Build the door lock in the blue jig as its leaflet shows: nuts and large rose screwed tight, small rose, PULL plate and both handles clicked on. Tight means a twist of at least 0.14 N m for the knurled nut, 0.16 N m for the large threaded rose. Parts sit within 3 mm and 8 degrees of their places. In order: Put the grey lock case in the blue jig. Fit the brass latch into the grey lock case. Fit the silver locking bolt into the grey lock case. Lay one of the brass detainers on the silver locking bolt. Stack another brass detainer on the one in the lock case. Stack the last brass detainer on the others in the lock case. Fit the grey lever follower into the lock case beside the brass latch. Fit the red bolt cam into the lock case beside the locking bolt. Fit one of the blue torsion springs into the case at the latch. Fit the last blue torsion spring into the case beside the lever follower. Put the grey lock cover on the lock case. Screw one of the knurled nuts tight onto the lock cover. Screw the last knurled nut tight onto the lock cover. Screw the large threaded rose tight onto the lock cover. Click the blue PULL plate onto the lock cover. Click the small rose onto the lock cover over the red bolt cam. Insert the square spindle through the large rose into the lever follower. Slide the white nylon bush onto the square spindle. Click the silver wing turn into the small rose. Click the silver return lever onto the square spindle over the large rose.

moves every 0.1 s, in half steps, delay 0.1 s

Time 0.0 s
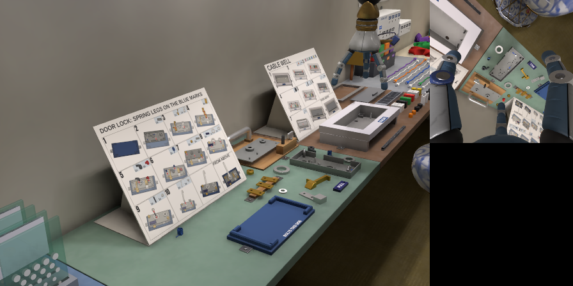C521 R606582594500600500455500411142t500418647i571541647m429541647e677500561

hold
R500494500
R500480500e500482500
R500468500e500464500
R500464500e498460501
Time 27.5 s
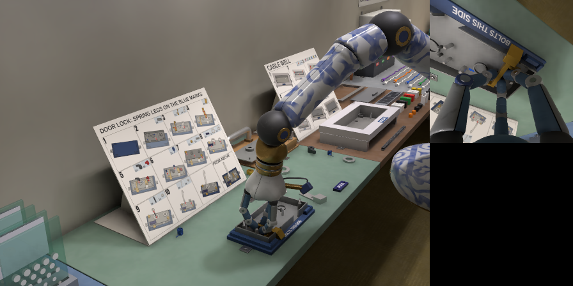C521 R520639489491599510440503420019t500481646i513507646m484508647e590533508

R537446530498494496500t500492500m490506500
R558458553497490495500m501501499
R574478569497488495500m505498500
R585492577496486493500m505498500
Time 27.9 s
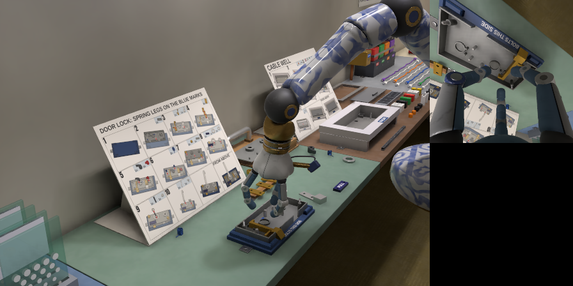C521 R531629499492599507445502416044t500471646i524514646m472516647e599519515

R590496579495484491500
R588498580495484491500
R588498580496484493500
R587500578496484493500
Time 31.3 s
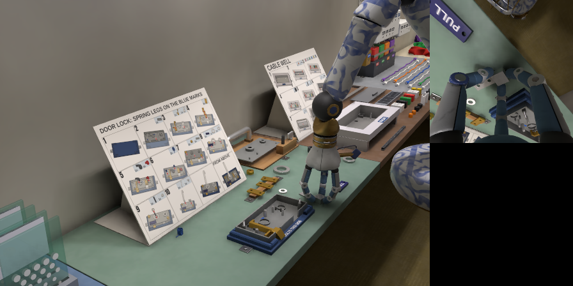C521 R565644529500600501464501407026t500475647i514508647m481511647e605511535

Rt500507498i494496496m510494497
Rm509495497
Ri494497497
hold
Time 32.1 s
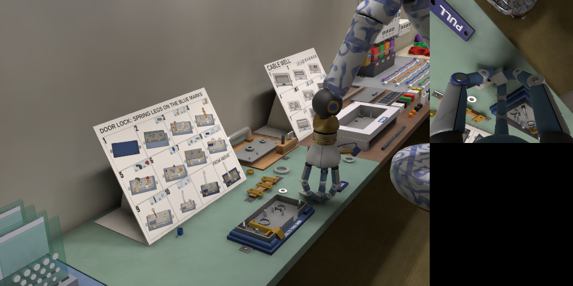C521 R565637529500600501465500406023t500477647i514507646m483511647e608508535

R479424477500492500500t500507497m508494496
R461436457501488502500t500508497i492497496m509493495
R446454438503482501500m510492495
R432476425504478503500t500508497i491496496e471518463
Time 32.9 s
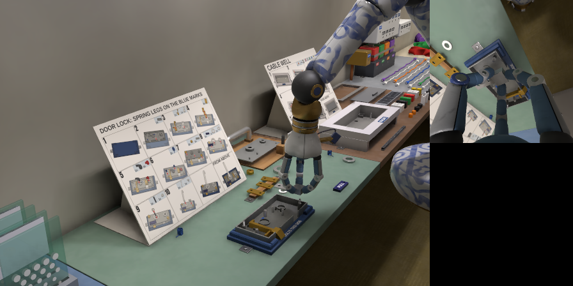C521 R543629504497600504489503401023t500477647i513507646m483510647e603513525

R488542486
R499526498
hold
hold
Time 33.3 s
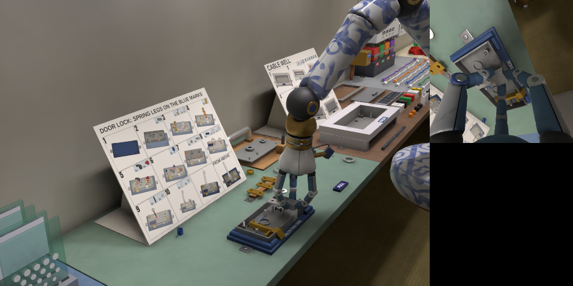C521 R542634503496600504490503401023t500477647i513507646m483510647e600516523

R501500502
hold
R502502499499500503500i493497497m510492494
R505502497
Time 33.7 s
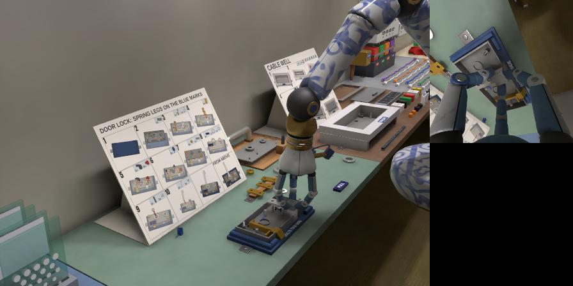C521 R542634503495600503490503401023t500477647i513508646m483510647e600516523

R504504498
R500504500
R500506500
R501508502
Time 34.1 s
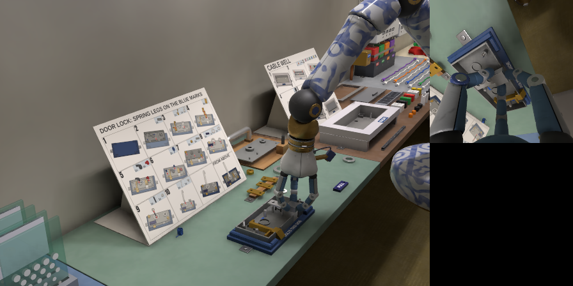C521 R542636502495600503490503401023t500477647i513508646m483510647e600516523

R500514500
R500520500
R500522500
R500520500
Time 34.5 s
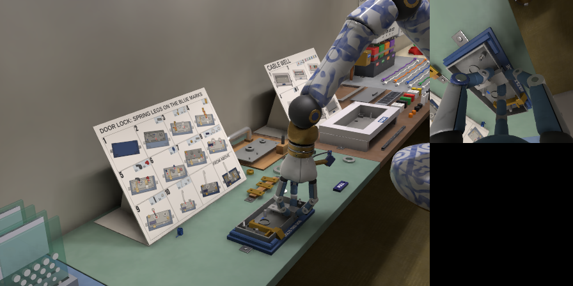C521 R542640503495600503490503401023t500477647i513508646m483510647e598518522

R503512501
hold
hold
R500500500
Rt500507497i495498498m508493496
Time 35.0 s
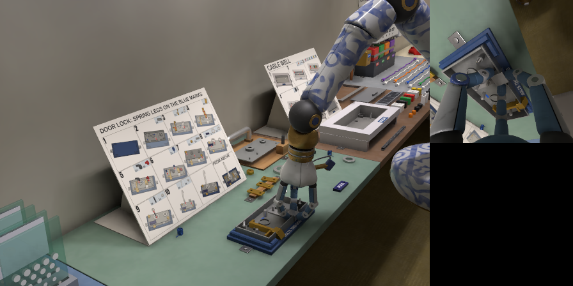C521 R543641503495600503490503401025t500476647i514508646m481511647e597519522

Rt500502499i498499499m503498499
Rt500499500i501500500m499500500
Rt500499500i501501500m499501500
Rt500498500i502501500m498501500
Rt500498500i502501500
Rt500496500i503502500m497501500
Rt500498500i505503500m497501500
Rt500501500i506503501
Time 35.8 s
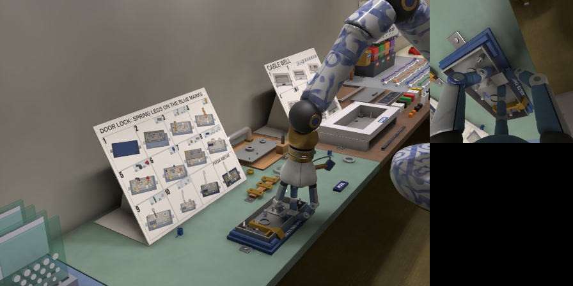C521 R542641503495600503490503401032t500472647i517510646m479513647e597519522

hold
Rt500501500i503502500
hold
hold
hold
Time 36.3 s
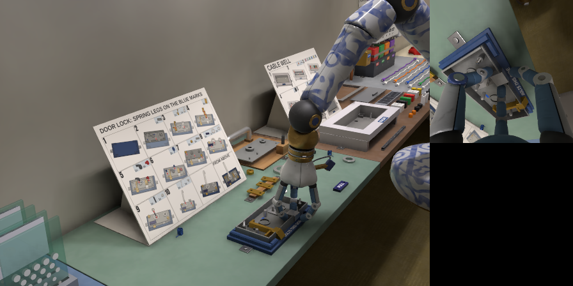C521 R542641503495600503490503401036t500474647i522513646m478513647e597519522

R500476500
R500452500
R501446502
R500454500
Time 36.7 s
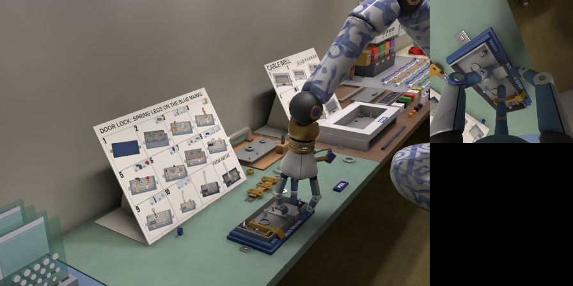C521 R543633503495600503490503401036t500474647i522513646m478513647e601515523

R500474500
hold
hold
hold
Rt500497501i503501501m498501500
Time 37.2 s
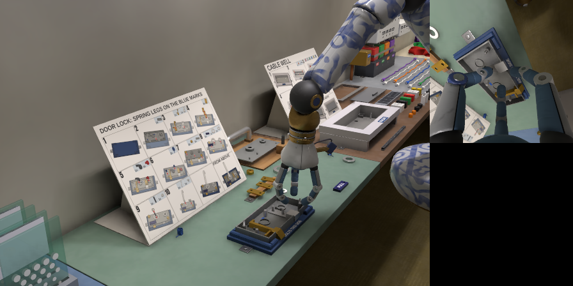C521 R543630503495600503490503401036t500474647i522513646m478513647e602514524

Rt500484504i514508504m486508503
Rt500466505i531518505m469518504
Rt500457500i541524500m461522500
Rt500464496i535520496m465520496
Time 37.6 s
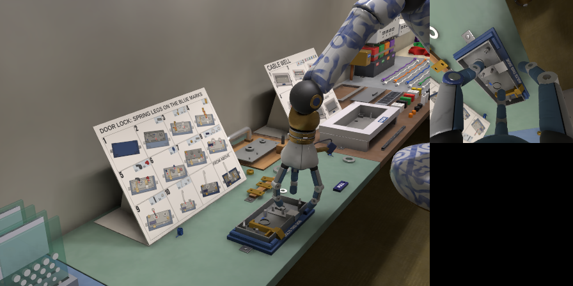C521 R543630503495600503490503401115t500434651i557533651m444532651e602514524

Rt500478495
Rt500487497
hold
hold
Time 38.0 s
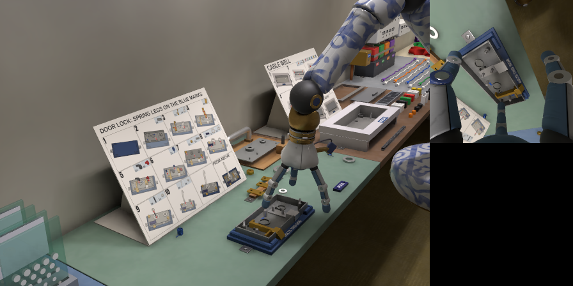C521 R543630503495600503490503401142t500417647i571541647m430541647e602514524

Rt500501500
R497494504500512500500t500508500i495497500m505497500
R494486510498530501500t500513500i491495500m509495500
R490486519496552502500t500512500i491495500m510494500
